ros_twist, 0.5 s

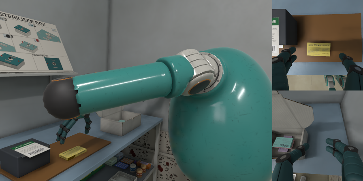R 514 -334 163, 64 11 -76, 17 -99 0, 44, tips 0 -31 145, 12 30 147, -12 30 147. L 466 270 99, 30 4 -95, 2 -100 -4, 116, tips 0 68 146, 12 -66 146, -12 -66 146. Base. Camera -129 742 398, 54 -83 -14, -84 -55 5

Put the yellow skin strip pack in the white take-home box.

right_twist: {linear: {x: 0.000, y: 0.000, z: 0.000}, angular: {x: 0.00, y: 0.00, z: 0.00}}
right_gripper: {position: 0.044}
right_thumb: {thumb_x: 0.000, thumb_y: 0.000, thumb_z: 0.000}
right_index: {index_x: 0.000, index_y: 0.000, index_z: 0.000}
right_middle: {middle_x: 0.000, middle_y: 0.000, middle_z: 0.000}
left_twist: {linear: {x: 0.018, y: -0.004, z: -0.122}, angular: {x: 0.00, y: 0.00, z: 0.02}}
left_gripper: {position: 0.117}
left_thumb: {thumb_x: 0.000, thumb_y: 0.000, thumb_z: 0.000}
left_index: {index_x: 0.000, index_y: 0.000, index_z: 0.000}
left_middle: {middle_x: 0.000, middle_y: 0.000, middle_z: 0.000}
cmd_vel: {linear: {x: 0.000, y: 0.000}, angular: {z: 0.000}}
